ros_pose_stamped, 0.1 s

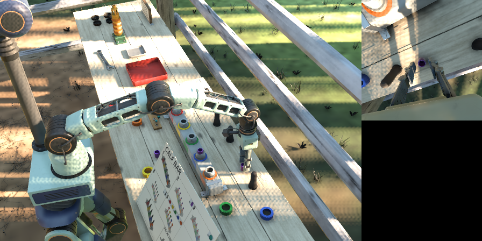R 702 -1 43, -1 0 -100, 0 100 0, 42. Base. Camera 291 -1075 1268, 11 75 -65, 98 -19 -5
pose: {position: {x: 0.7020, y: -0.0007, z: 0.0429}, orientation: {x: 0.000, y: -1.000, z: 0.000, w: 0.003}}
gripper: {position: 0.0422}
base: {forward: 0.0000, left: 0.0000, turn_left: 0.000}

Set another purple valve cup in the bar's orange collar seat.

gripper: {position: 0.0202}
